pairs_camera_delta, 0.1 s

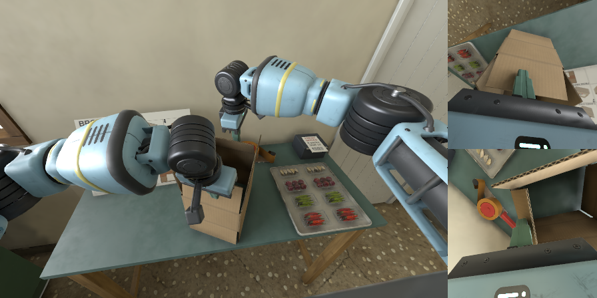R 42 -33 611, 9 68 73, -34 71 -62, 0. L -21 108 452, 12 54 83, -93 -22 28, 0. Base. Head -9 40. Camera 620, 0 -76 -64

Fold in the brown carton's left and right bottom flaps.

R: position x=-7 y=+18 z=-6 rotation rx=-0.3 ry=-0.2 rz=+0.0 | L: position x=+5 y=+1 z=+19 rotation rx=+3.0 ry=+0.6 rz=-0.8 | base forward=+0 left=+0 turn_left=+0.0
